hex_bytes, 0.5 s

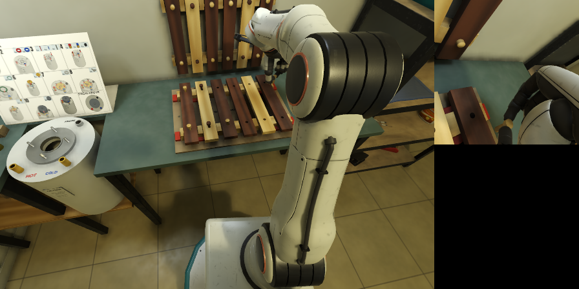R 247 511 702, 14 99 -4, 70 -7 71, 2, tips 25 50 154, 26 82 156, 9 64 89, -14 60 80, -31 59 73. Camera 603, 0 82 58, 100 0 0

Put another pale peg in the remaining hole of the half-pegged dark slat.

C2040B74C800800800FFF800800800800800800800800800800800800800800800
